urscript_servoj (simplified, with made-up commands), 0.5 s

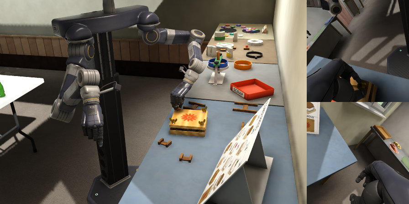R joints 57 47 -45 101 20 -98 28, 507 -398 1048, 0 0 -100, 86 -51 0, 17, tips 14 25 124, 15 70 126, 7 44 74, -10 40 66, -22 39 60. L joints 67 75 -109 105 106 -59 -71, 350 163 928, 1 -1 -100, 16 99 0, 7, tips 17 -32 125, 16 -63 126, 7 -45 62, -10 -42 56, -22 -42 51. Torso joints 649. Base. Camera 1378 -848 1658, -70 57 -44, 65 76 -5
right: servoj([0.9978, 0.8171, -0.7781, 1.7637, 0.3566, -1.7167, 0.4882])
right: rq_move(210)
right: set_thumb([0.014, 0.025, 0.124])
right: set_index([0.015, 0.070, 0.126])
right: set_middle([0.007, 0.044, 0.074])
right: set_ring([-0.010, 0.040, 0.066])
right: set_little([-0.022, 0.039, 0.060])
left: servoj([1.1764, 1.3176, -1.8984, 1.8379, 1.8548, -1.0248, -1.2435])
left: rq_move(236)
left: set_thumb([0.017, -0.032, 0.125])
left: set_index([0.016, -0.063, 0.126])
left: set_middle([0.007, -0.045, 0.062])
left: set_ring([-0.010, -0.042, 0.056])
left: set_little([-0.022, -0.042, 0.051])
set_torso([0.649])
set_base([0.000, 0.000, 0.0000])

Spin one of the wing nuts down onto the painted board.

right: set_thumb([0.015, 0.025, 0.124])
right: set_index([0.015, 0.070, 0.125])
right: set_little([-0.021, 0.039, 0.060])
left: rq_move(207)
left: set_thumb([0.016, -0.024, 0.125])
left: set_index([0.015, -0.070, 0.126])
left: set_middle([0.007, -0.045, 0.070])
left: set_ring([-0.010, -0.040, 0.064])
left: set_little([-0.022, -0.039, 0.056])
set_base([0.000, 0.000, -0.0001])
